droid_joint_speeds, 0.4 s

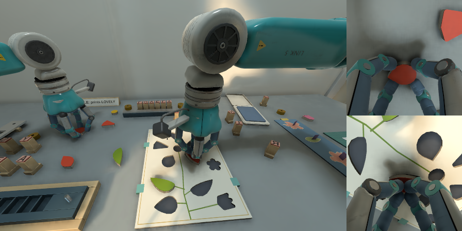R joints 61 35 -71 114 -114 91 -77, 351 -99 34, 1 0 -100, 97 -25 1, 6, tips 0 -10 122, 9 0 122, 0 9 122, -9 0 121. L joints 52 36 -49 82 -120 93 -30, 506 214 14, 0 0 -100, 23 -97 0, 28, tips 0 21 124, 22 0 124, 0 -20 124, -21 0 124. Torso joints 446. Base. Head -10 33. Camera 164 -16 259, 82 -15 -55, -18 -98 0

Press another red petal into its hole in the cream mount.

[-0.05, -0.02, -0.05, -0.06, -0.07, -0.06, -0.03, 0.96, 0.000, -0.002, 0.003, 0.002, 0.000, 0.004, 0.000, 0.003, 0.004, 0.000, 0.000, 0.004, 0.00, 0.00, 0.00, 0.00, 0.00, 0.00, 0.00, 0.91, 0.000, -0.014, -0.009, -0.023, 0.000, -0.012, 0.000, 0.024, -0.014, 0.022, 0.000, -0.012, 0.000, 0.000, 0.000, 0.000, 0.00, 0.00]
